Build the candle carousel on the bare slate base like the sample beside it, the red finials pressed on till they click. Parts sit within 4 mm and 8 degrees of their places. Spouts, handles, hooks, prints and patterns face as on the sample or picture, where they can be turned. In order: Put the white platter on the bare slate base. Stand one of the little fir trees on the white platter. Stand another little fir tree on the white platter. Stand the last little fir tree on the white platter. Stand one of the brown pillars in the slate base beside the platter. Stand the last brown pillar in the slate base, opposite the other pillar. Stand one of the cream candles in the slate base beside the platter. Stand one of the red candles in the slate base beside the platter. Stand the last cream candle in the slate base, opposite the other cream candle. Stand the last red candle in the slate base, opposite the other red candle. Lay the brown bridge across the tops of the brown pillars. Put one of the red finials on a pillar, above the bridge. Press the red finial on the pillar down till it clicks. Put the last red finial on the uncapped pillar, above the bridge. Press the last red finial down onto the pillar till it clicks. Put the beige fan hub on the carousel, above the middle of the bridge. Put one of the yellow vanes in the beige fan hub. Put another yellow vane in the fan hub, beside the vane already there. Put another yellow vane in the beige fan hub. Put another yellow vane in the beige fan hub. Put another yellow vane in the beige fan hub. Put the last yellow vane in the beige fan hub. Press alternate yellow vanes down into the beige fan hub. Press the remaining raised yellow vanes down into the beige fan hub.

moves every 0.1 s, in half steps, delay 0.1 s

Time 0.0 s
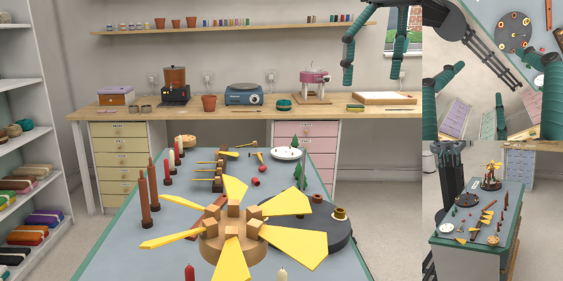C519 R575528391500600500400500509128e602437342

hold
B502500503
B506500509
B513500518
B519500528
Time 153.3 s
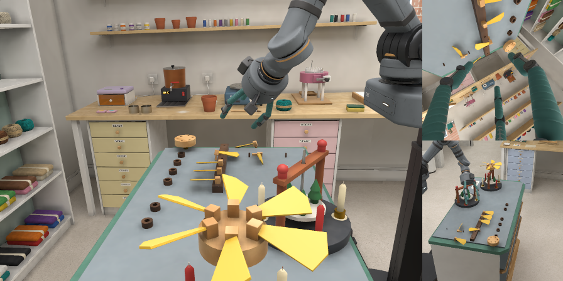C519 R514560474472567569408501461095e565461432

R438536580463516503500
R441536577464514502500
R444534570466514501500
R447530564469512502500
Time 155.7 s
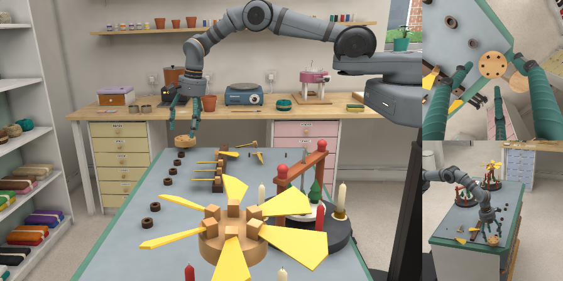C519 R470589528483599501402483511095e533492508

R496526500
R494536501
R492538502
R494536501
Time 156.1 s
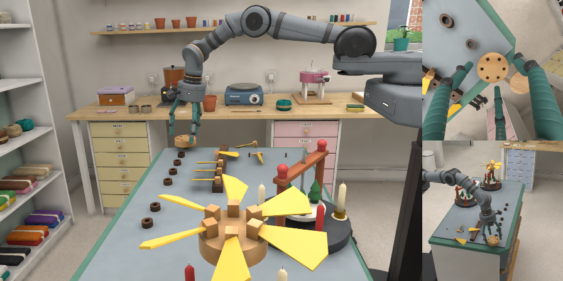C519 R469596528483599501402483511095e532498508

R495528499
R497516499
hold
hold
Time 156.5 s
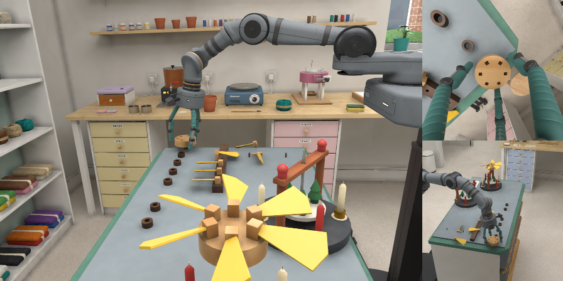C519 R468599528483599501402483511095e531502509

hold
R499500498500500500477
hold
hold
hold
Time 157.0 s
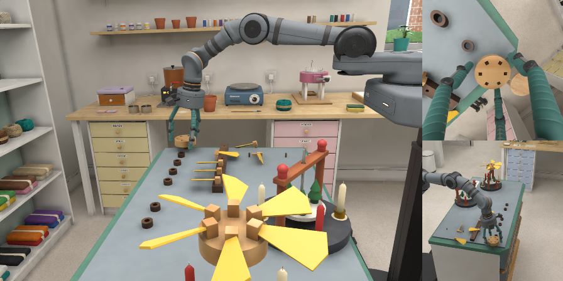C519 R468599528483599501402483511092e531502508

hold
hold
hold
R502500499500500500492
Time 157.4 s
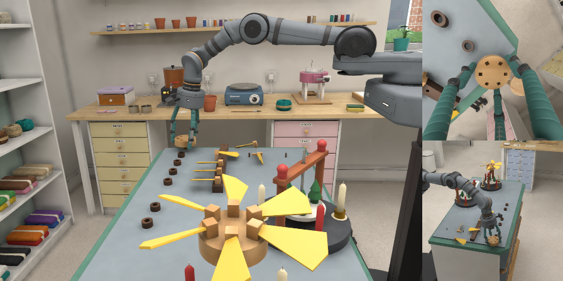C519 R468599528483599501402483511079e531502508

R502498499
R500482500
R500464500
R504462495500498500500
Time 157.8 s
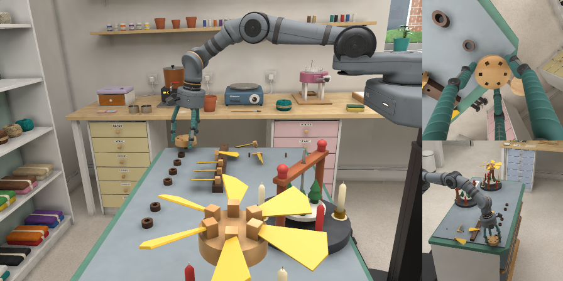C519 R468597528483598501402483511079e531499508

R510474485500494500500
R514482473500490500500
R522484459502484499500
R533478439501476497500
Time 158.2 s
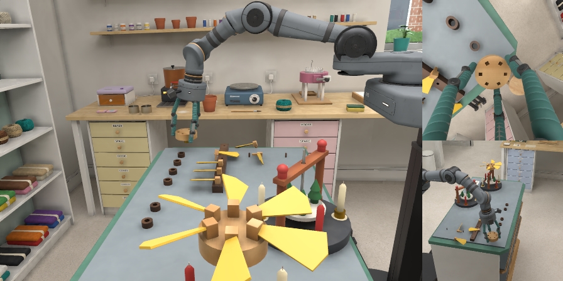C519 R470592525482598500402482507079e533493506

R542472422499470498500
R549468411499466498500
R553468408499466498500
R554468406499464498500
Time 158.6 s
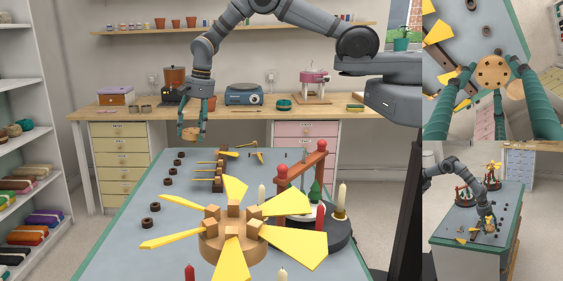C519 R480585506482598497403482483079e539475494

R554468406499464498500
R554468406498464497500
R553468408498464497500
R553470408501464497500
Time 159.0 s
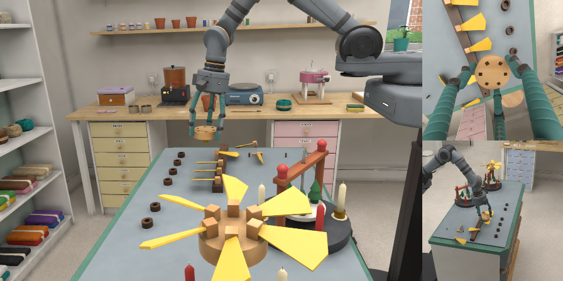C519 R492578486484598492411482457079e547463483

R552470407499464498500
R553468404499464498500
R554466406499464498500
R555468407498464497500
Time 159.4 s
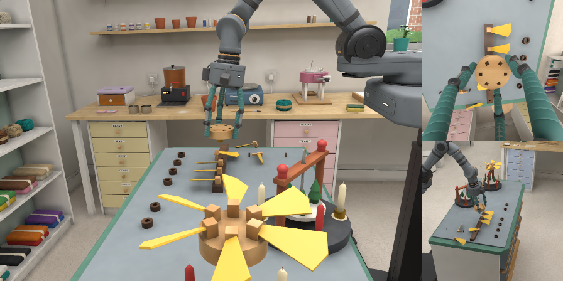C519 R504571466487598489426482435079e556455472

R554468406498464497500
R552468407499464498500
R552468407499464498500
R553468408499464498500
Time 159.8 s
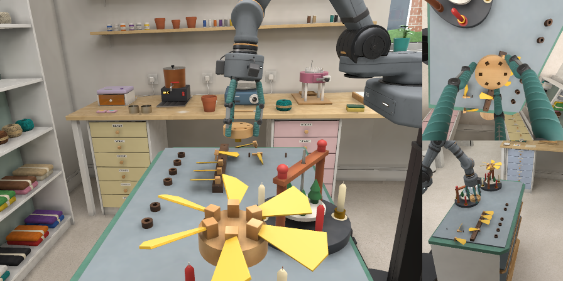C519 R514565449490598486443483419079e563451465

R553468408499464498500
R553468408499464498500
R553468408499464498500
R553468408500464500500
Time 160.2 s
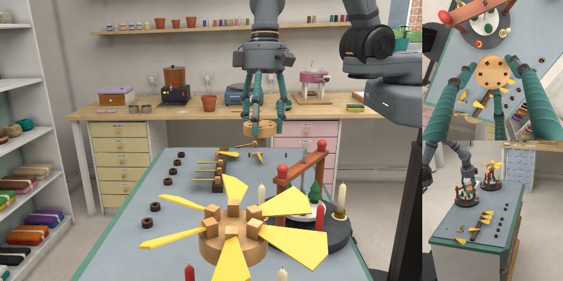C519 R527557426496599483471483406079e574447454

R553468408500464500500
R550470412499466498500
R543474424499470498500
R529482443499478498500
